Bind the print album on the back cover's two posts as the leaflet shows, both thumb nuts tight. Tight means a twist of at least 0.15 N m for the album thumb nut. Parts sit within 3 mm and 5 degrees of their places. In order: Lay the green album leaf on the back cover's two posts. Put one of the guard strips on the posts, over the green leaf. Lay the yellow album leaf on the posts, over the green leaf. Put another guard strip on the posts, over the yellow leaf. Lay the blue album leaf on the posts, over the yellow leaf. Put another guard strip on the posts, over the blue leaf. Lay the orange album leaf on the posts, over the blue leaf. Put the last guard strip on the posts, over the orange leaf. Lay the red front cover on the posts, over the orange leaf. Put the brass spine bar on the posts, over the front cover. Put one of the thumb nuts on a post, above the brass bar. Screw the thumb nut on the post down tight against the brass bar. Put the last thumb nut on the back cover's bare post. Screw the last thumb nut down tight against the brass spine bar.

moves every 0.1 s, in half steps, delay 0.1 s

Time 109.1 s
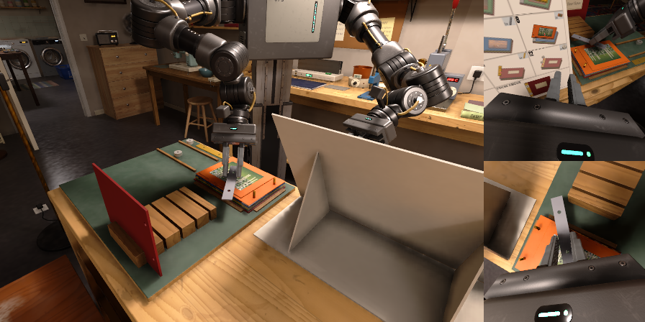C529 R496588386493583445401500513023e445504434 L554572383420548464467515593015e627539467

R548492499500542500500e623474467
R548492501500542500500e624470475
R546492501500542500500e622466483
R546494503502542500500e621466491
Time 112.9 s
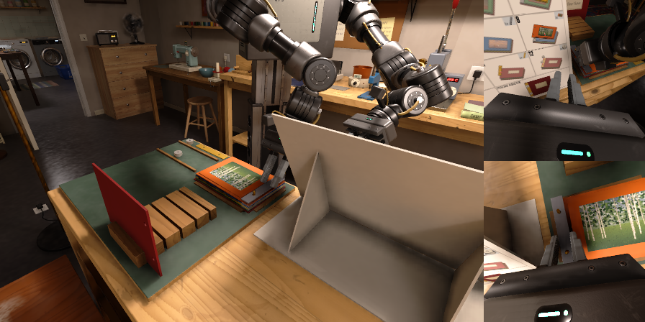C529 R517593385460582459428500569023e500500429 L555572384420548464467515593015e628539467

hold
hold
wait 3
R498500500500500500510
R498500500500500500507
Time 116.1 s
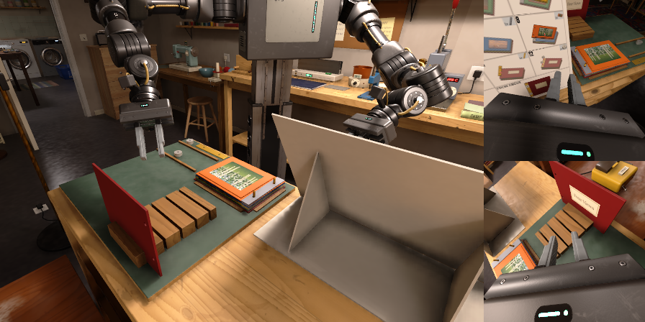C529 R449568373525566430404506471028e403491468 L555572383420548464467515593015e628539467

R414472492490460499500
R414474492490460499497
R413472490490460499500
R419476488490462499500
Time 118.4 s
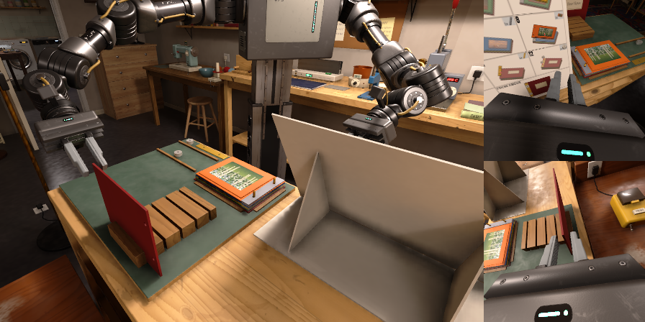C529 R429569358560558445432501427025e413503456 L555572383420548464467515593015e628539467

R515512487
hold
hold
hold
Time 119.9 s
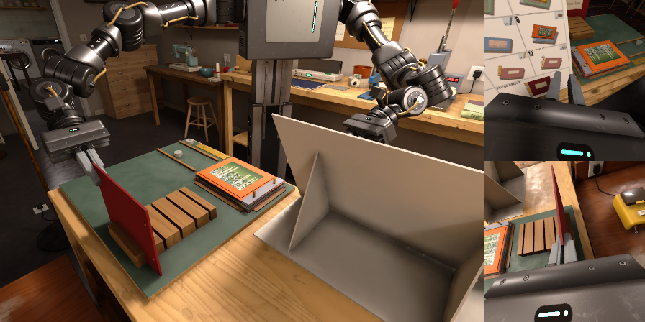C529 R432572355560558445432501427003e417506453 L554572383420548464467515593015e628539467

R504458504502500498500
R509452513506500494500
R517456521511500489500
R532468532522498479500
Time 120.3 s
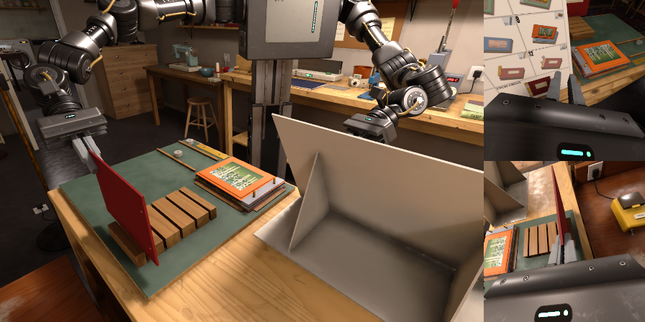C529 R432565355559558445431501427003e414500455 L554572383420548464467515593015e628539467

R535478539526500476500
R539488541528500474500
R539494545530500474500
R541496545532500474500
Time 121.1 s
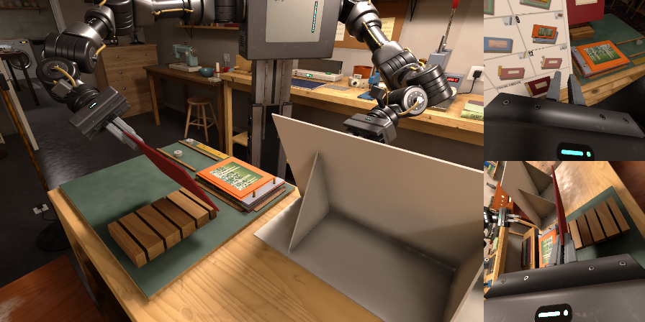C529 R448560372579552467440552439003e409497459 L555572383420548464467515593015e628539467

R539492545532500472500
R541492543530500474500
R541498545530500474500
R543506545532502474500
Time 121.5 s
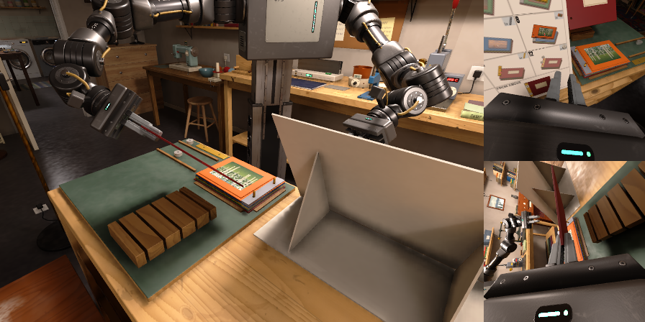C529 R456558381587543477451574453003e407500462 L554572383420548464467515593015e628539467

R541516545532504474500
R539526545534504476500
R539534543534504476500
R541540543534504476500
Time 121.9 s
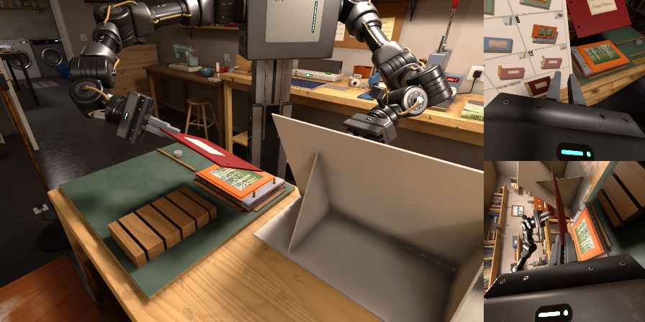C529 R464562389593532483464589473003e405506466 L554572384420548464467515593015e628539467

R543544543534504476500
R541542543532504478500
R539542541532504478500
R533544536528504480500
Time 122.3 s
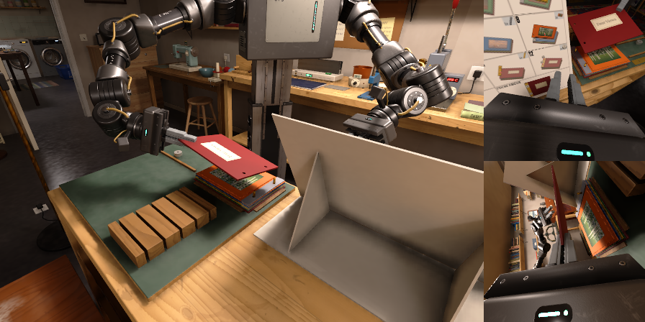C529 R472571398597521486478597495003e406516469 L555572383420548464467515593015e628539467

R528546530523504484500
R519542521515502489500
R513536513508502495500
R506528506
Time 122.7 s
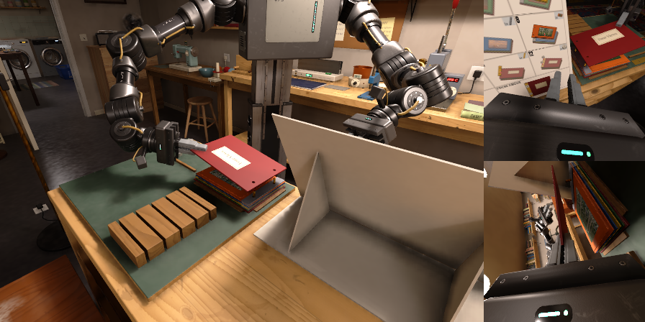C529 R477578403598514487488599509003e408525471 L554572384420548464467515593015e628539467

R502518502
R500508500
hold
hold
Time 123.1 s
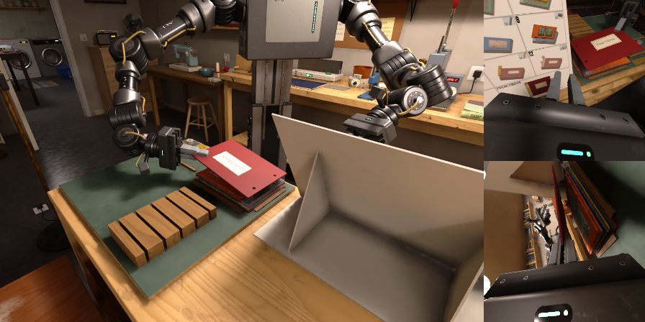C529 R478583403598513486488599511003e409528471 L554572383420548464467515593015e628539467

R500498500500500498500
hold
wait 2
R500502502
R500504502
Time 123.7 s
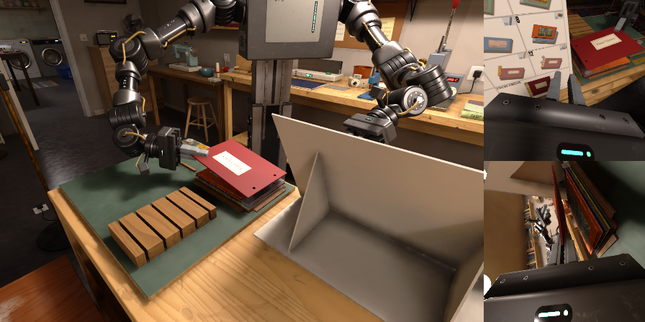C529 R478583403598513486489599511003e410528471 L554572383420548464467515593015e628539467

R500508502502500500500
R502510500
R502510500504498504500
R502512500506498506500
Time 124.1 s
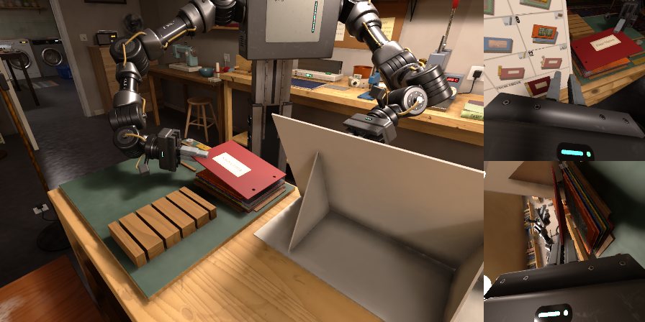C529 R477584403598513486489599512003e410529471 L554572384420548464467515593015e628539467

R500506498506500506500
hold
hold
hold
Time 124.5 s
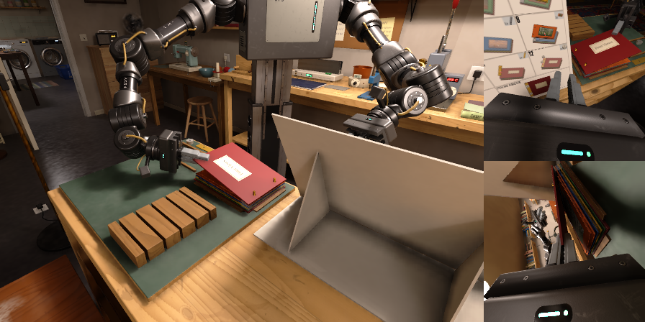C529 R478586403598517487485598514003e411528470 L555572383420548464467515593015e628539467

hold
R500500502500500502500
R500500502500502506510
R502502504499502510508
R502504504497504516518
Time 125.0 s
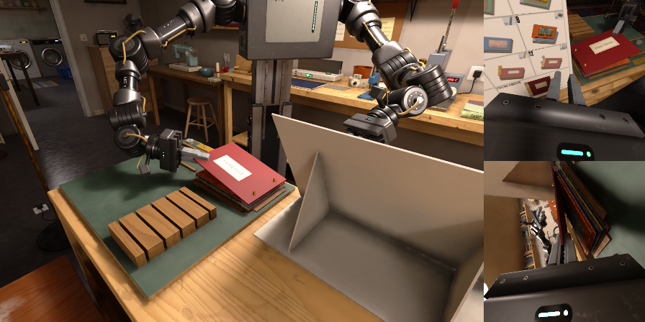C529 R478586403597519487483598514010e410528470 L555572383420548464467515593015e628539467

R504502504497504520500
R504502504496506522520e480460503
R504502506496506524500
R504502506496506524510
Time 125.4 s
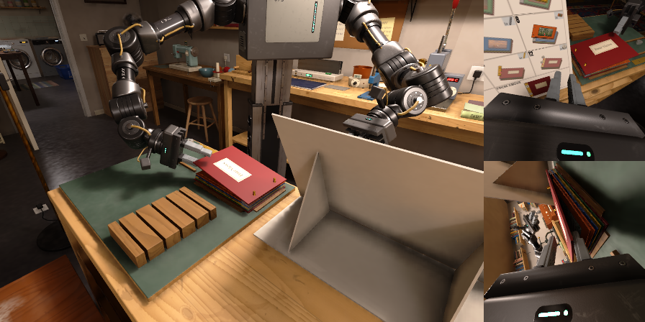C529 R479587404594531483471595513032e407522471 L554572384420548464467515593015e628539467

R501502508496506522500
R497502508497504520500
R491500509499504516500
R485500515499502512500
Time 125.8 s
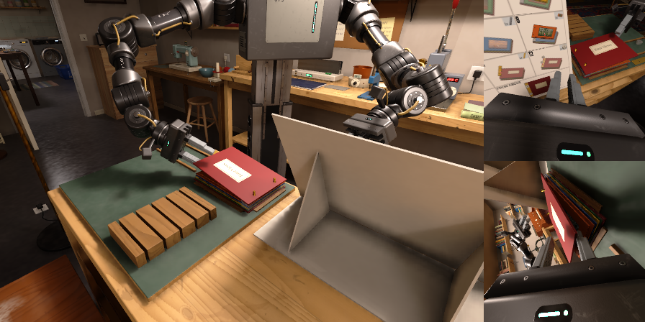C529 R479587406587544479458590512042e404516472 L554572384420548464467515593015e628539467

R476498520499502508500
R470496526499500508503
R468494532499498512500
R471494536495494516500
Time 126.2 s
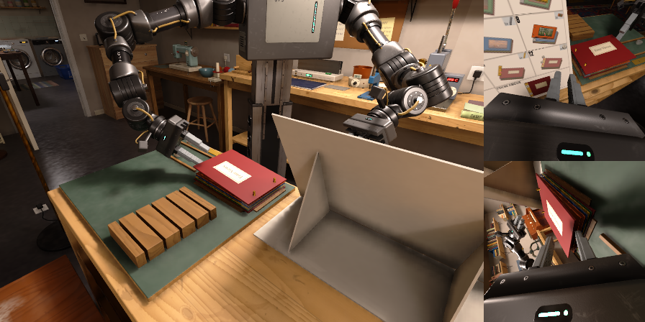C529 R474587409585548478453587512042e400512476 L555572383420548464467515593015e628539467

R479496539490490521500
R489496541486486525496
R497498542482482525500
R501500540478478525495
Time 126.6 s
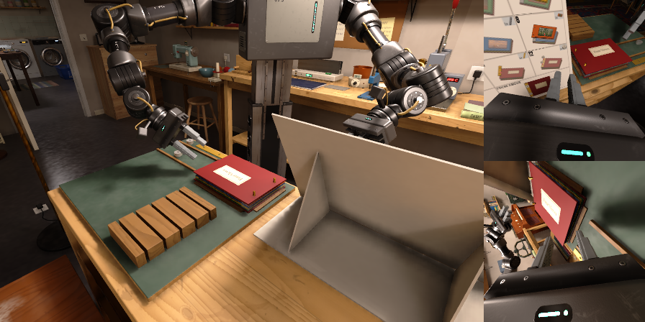C529 R470586418578560480439579502041e397506480 L554572384420548464467515593015e628539467

R503502538476478524500
R503502538476478524500
R503502538474478524500
R503500538476480524497
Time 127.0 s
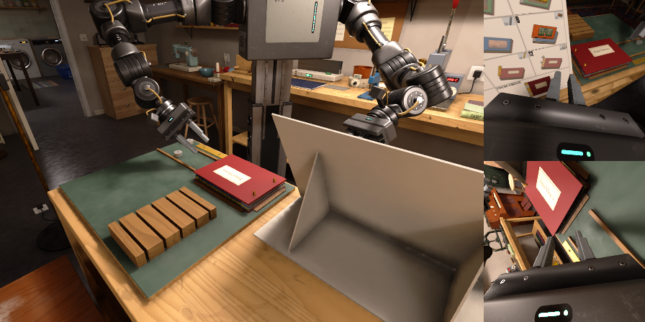C529 R470586425570569480428567480040e394503484 L554572383420548464467515593015e628539467

R505500538476480524500
R503500538476480524500
R503502538476478524500
R503502538476478524497
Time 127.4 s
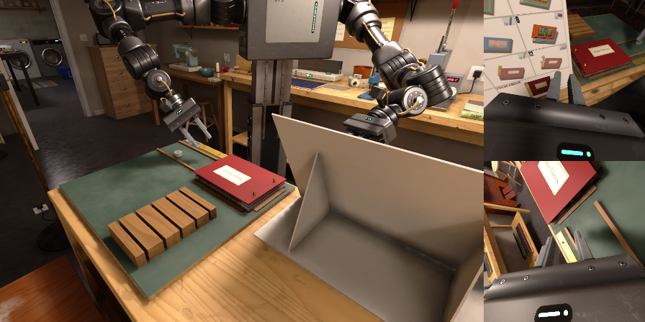C529 R471586433560576477423549460037e393501488 L554572384420548464467515593015e628539467

R503500536476478524500
R505500536474478524500
R503500536474480524500
R503500536476480524500
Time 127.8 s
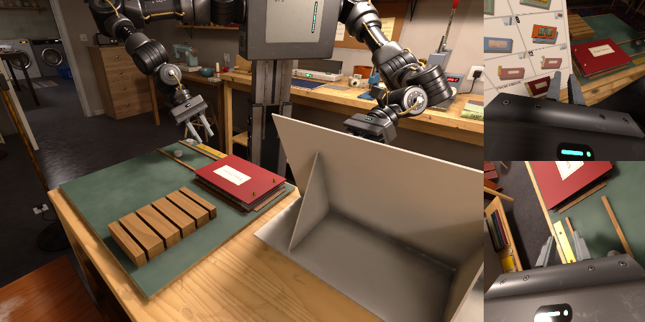C529 R472587439552581473423530443034e392499490 L554572384420548464467515593015e628539467

R504504534478480523500
R504510532480482521497
R502516524483486517500
R503520518487490511500
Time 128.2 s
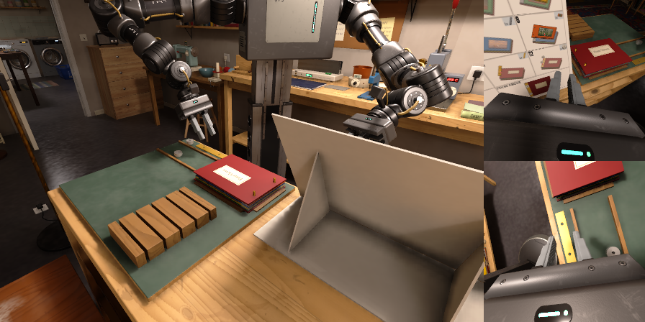C529 R473588446542584465429506429033e391499492 L555572384420548464467515593015e628539467

R501522510494494506500
R500518504
R500512502500500502500
hold
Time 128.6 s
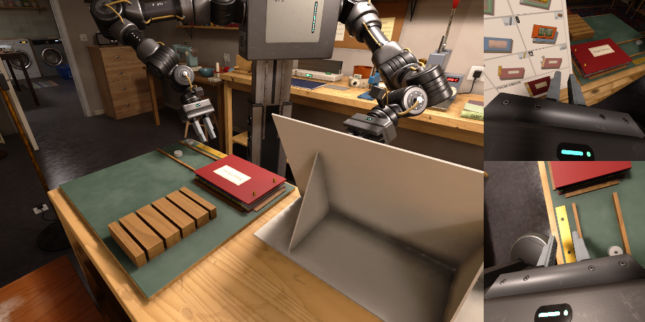C529 R473592448540584463432501427031e391501491 L554572384420548464467515593015e628539467

R502500500500500500500
hold
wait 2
R500512498
R502524498
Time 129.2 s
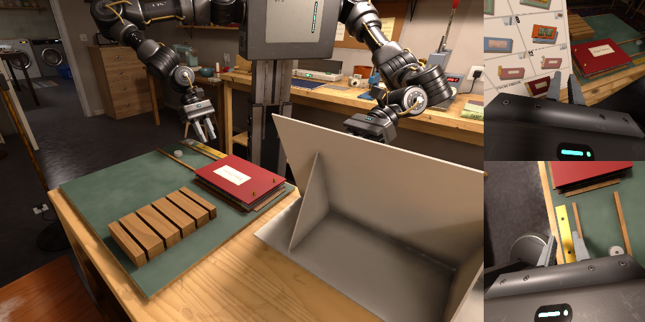C529 R473592448540584463432500427031e392502491 L554572384420548464467515593015e628539467

R502534498
R502536498498500500500
R500528498
R500518500
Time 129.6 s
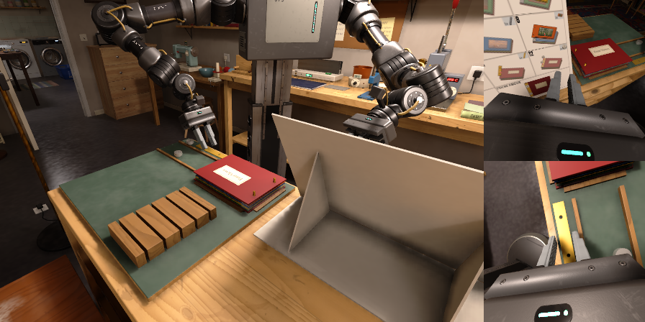C529 R473598448540584463432500427031e393505489 L555572383420548464467515593015e628539467

hold
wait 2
R500500500500500500479
hold
hold
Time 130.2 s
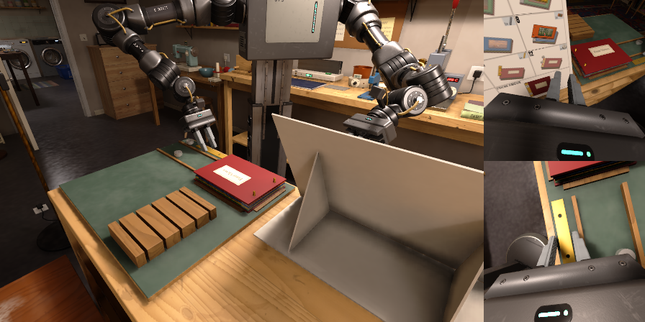C529 R473600448540584463432500427031e393506488 L554572384420548464467515593015e628539467

hold
hold
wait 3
R500492500
R502484500
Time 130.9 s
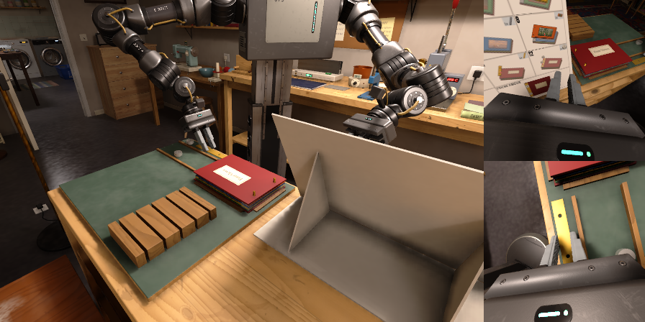C529 R473600448540584463432500427023e393506488 L554572384420548464467515593015e628539467

R504472494500504500500
R509464487500510500500
R518458473500518500500
R525460464500526500500e517502463
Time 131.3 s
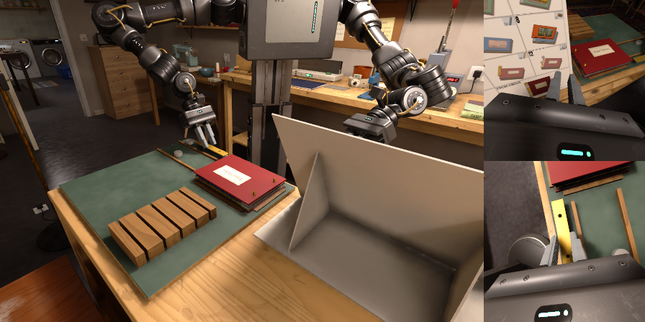C529 R473596447539584462431500428023e393505489 L554572384420548464467515593015e628539467

R531464452500534500500e528508440
R536468444500540500500e542516421
R538474443500540500500e553518408
R538480443500542500500
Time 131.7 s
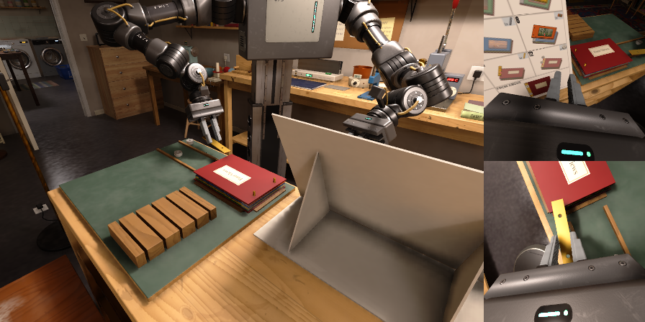C529 R478589439532584455418500442023e398506478 L554572384420548464467515593015e628539467

R538486443500542502500
R538490441500542502500
R536494438500542502500
R538498441500542500500e637464385
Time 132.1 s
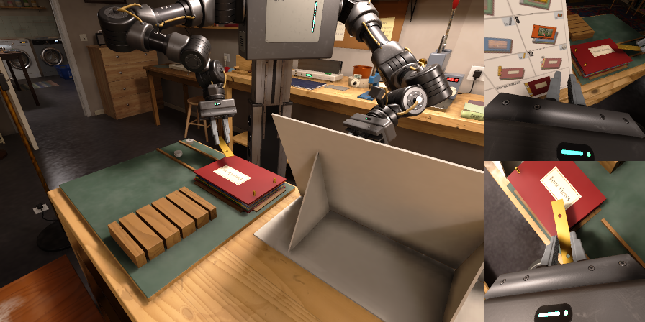C529 R487585426516584448404500471023e414508456 L554572384420548464467515593015e628539467

R538500441500544500500e650450396
R536500440500542502500e648440414
R538500441500544502500e645442428
R538500443500544502500e640442446
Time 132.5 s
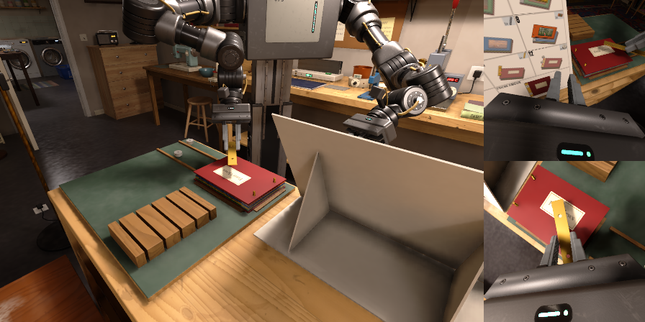C529 R493585416503584445400501495023e441499436 L554572383420548464467515593015e628539467

R538500445500542500500e625454465 Le498500500
R538498445500542500500e612464476
R536500446500542500500e605472485
R538496445500542500500
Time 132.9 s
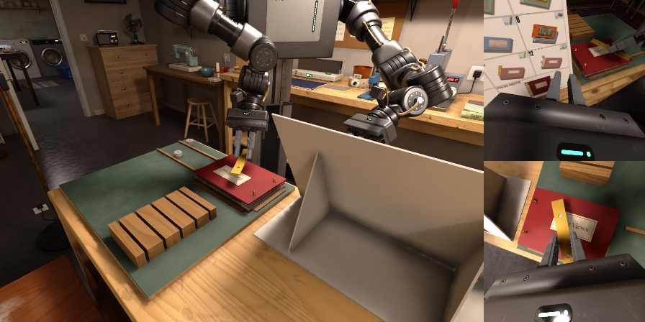C529 R502585403485584447404500527023e465490428 L555572384420548464467515593015e627539467

R538500447500540500500e589498494
R540502447500540500500e592498501
R536504448498536500500e586506502
R535504452498532500500e574518505
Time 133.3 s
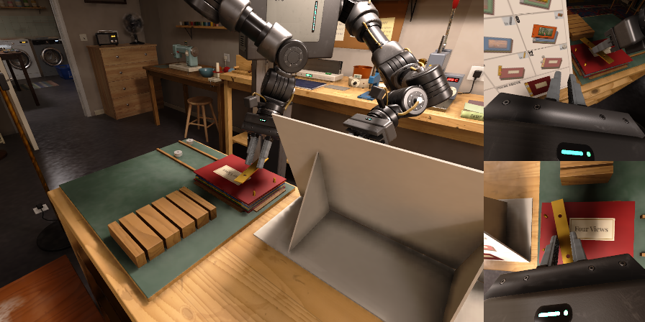C529 R508585393472584453414499550023e484488426 L555572384420548464467515593015e627539467

R528510466498524500500e556522504
R522514475500516500500
R513512485500508500500
R507510492
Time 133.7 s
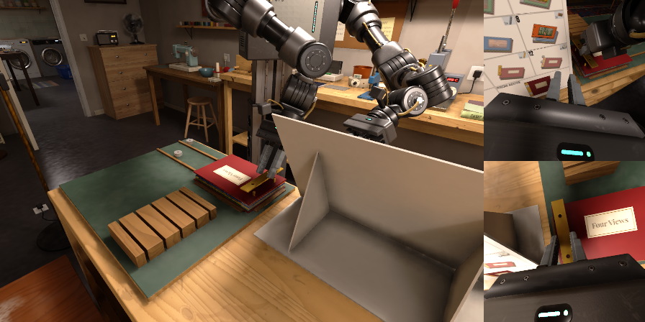C529 R515587385463583459426500567023e497492428 L555572384420548464467515593015e627539467

hold
hold
hold
hold
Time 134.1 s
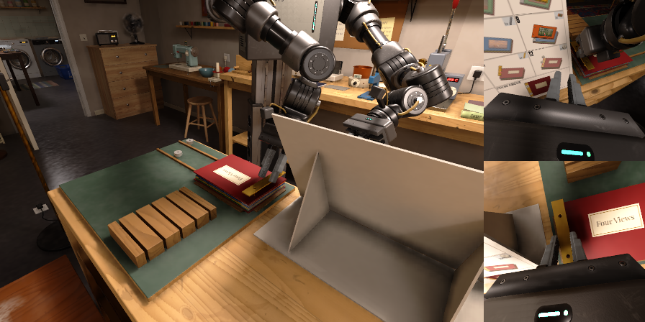C529 R516589383462583460427500569023e499493428 L555572383420548464467515593015e627539467

hold
R500500500
R498502500
R498506500500502500500
R498508500
R500510500
R500512500
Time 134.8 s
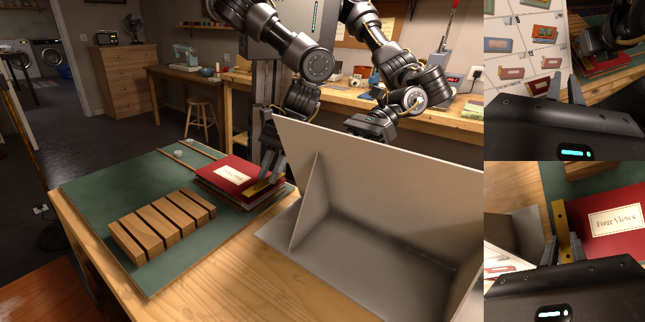C529 R516589383462583460428500569023e499494428 L555572384420548464467515593015e627539467

R500512500
R500514500
R500508500
R500504500
